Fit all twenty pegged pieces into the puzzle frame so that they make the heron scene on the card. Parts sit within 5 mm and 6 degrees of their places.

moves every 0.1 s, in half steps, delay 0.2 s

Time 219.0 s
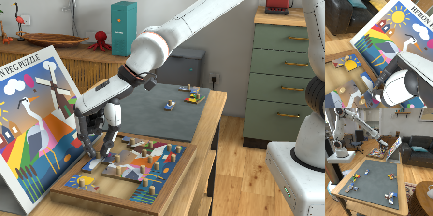C521 R464621483500600500401500487000t522551677i523581679m509562596r486559585l469557577e585504500

Rt500498500i500502500
Rt500498500i500503500
Rt500497500i500504500
Ri499502500m500500502r500500501l500500501
Rt500499500m500499504r500500503l500499502
Rt500501499m500500507r499500504l500500504
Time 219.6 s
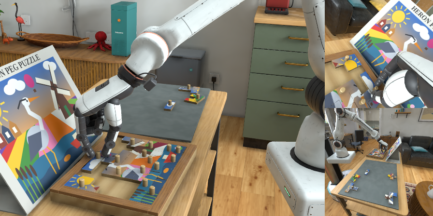C521 R464622483500600500401500487004t521548677i523585679m509562596r486559585l469557577e585504500

Ri500499499m500500506r499500504l500500504
Rm500500503l500500502
Rm500500503r500500503l501500502
hold
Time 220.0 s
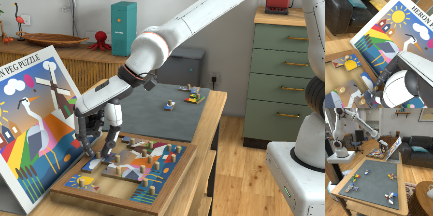C521 R464622483500600500401500487003t521549677i522584678m509562603r485559590l469557581e585504500

Rr500499502l501500502
R502492500l500499501
R502482502r500499501l500499501
R502470511r500499501l501499501
R505464522500502500500
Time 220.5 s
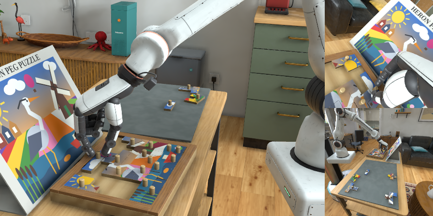C521 R464621483500600500401500487003t521549676i522584678m509562605r485558593l469556583e585504500

R509472551500506500500
R512486583500510500500
R513496607500512500500
R513498622500512500500
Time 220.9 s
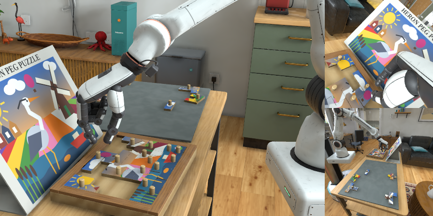C521 R465615488500600500401500489003t521549676i522584678m509562605r486557594l470556584e589502501

R514500626500512500500
R513500626502512500500
R510502627502512498500
R508504627502514498500
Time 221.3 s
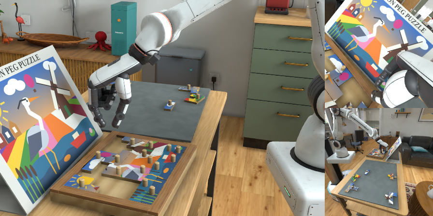C521 R468615513500600499400500497003t521549676i522584678m509562605r486557594l470556584e591502506

R509508625502514500500
R506510626502512500500
R505510622502512498500
R502504626504514499500
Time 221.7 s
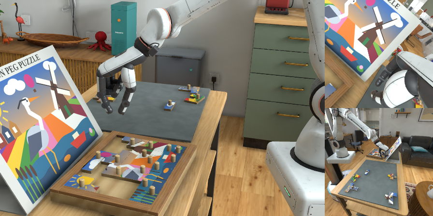C521 R469616540500600499400500507003t521549676i522584678m509562605r486557594l470556584e589503512

R503500624504514501500
R500500625502514500500
R498500625502514500500
R496500624502512500500
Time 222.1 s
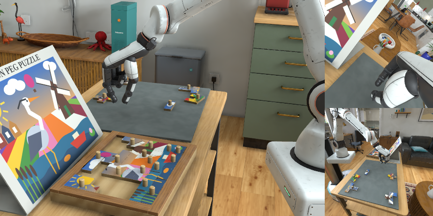C521 R470617570500600499402500518003t521549676i522584678m509562605r486557594l470556584e583506520

R497500622504512501500
R495500624504514501500
R493498621502514500500
R493498623502514500500
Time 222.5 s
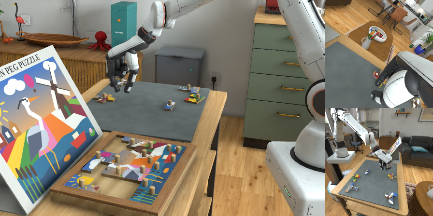C521 R469618597501600499404501527003t521549676i522584678m509562605r486557594l470556584e577513532

R490500619503512503500
R488500618503512503500
R488498616504512501500
R486498606504512501500
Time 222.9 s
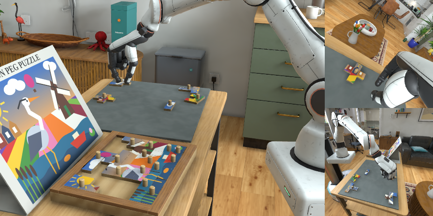C521 R467618624501600499407501536003t521549676i522584678m509562605r486557594l470556584e570524545

R487498593503512503500
R488498581503510503500
R491500559503506503500
R495504532
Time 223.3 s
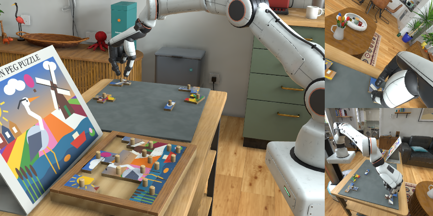C521 R464619647501600499410501544003t521549676i522584678m509562605r486557594l470556584e564541559

R497506512502502500500
R497504503
R498504498
hold
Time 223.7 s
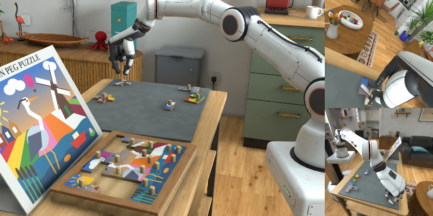C521 R463620654501600500411501546003t521549676i522584678m509562605r486557594l470556584e562553564

hold
hold
hold
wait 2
R503498497
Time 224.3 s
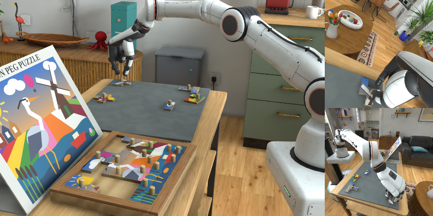C521 R463620654500600500411500546003t521549676i522584678m509562605r486557594l470556584e562553564

hold
hold
hold
R501502496
R501508496
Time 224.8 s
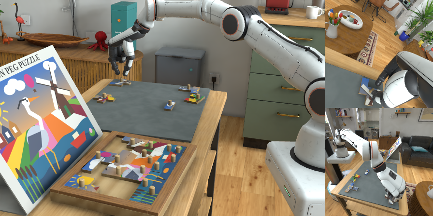C521 R463621653500600500411500546003t521549676i522584678m509562605r486557594l470556584e562552564

R500516498
R502522500
R502520498
R502512498
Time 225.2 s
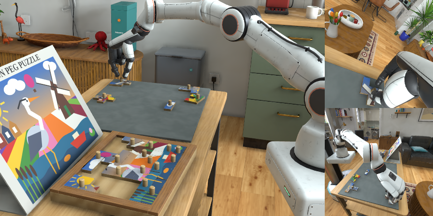C521 R462623653500600500411500546003t521549676i522584678m509562605r486557594l470556584e562552564

hold
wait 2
Rt500504500i500496500
hold
Rt500504500i501496500
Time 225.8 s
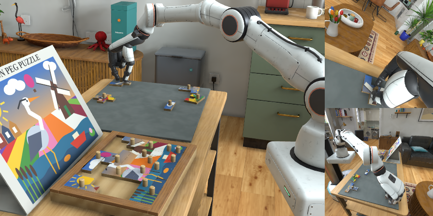C521 R462626653500600500411500546003t521549676i522584678m509562605r486557594l470556584e561553564

Rt500501500i500499500
Rt500503499i500496499m500500497r500500498l500500498
Rm500499495r500500496l501500496
Rt500505499i501495499r500500496
Rm500500495r500500496l501501496
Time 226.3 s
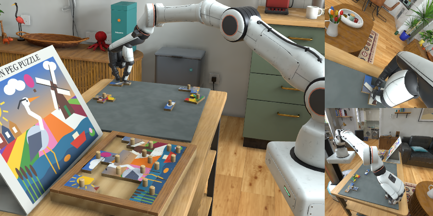C521 R462626653500600500411500546000t521551677i522582678m509562605r486557593l470556584e561553564

R502494498m500500496r500501496
R502486498m500501496l500501497
R500474498
R501462496m500501498r500501498
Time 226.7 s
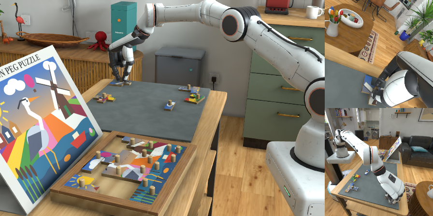C521 R462626653500600500411500546000t521552677i523581679m509562598r486557588l470556579e561553564

R503466497
R502476498
R502488498500502500500
hold
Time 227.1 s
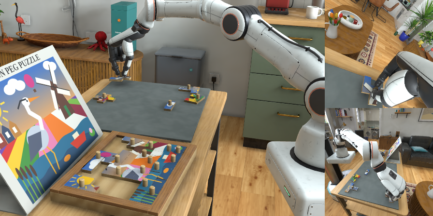C521 R462620653500600500411500546000t521552677i523581679m509563596r486558585l470557577e562552564

hold
hold
R503490486
R504484472
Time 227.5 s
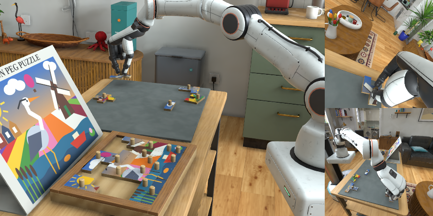C521 R462619653500600500411500546000t521552677i523581679m509563596r486558585l470557577e562551564

R506482448
R509488424500502500500
R509492404
R510494394500502500500
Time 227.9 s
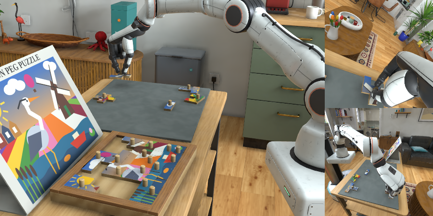C521 R463617647500600500411500547000t521552677i523581679m509563596r486558585l470557577e564543559

R511496388
R514498384498502498500
R513500380498504498500
R511500379
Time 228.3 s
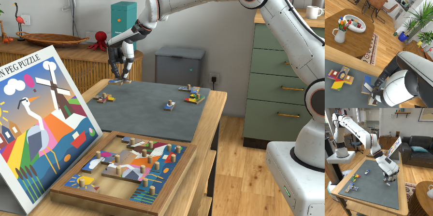C521 R465616625499600501412499548000t521552677i523581679m509563596r486558585l470557577e570524545

R511498379498502498500
R513498380498502498500t501505498
R513500378497502497500
R513500378497502497500
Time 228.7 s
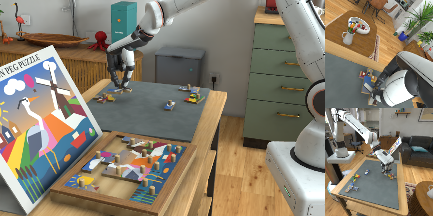C521 R467616603499600501413498550000t521552677i523581679m509563596r486558585l470557577e576512530

R511498379498502498500
R511496379498504498500
R510492381
R510486381498502498500
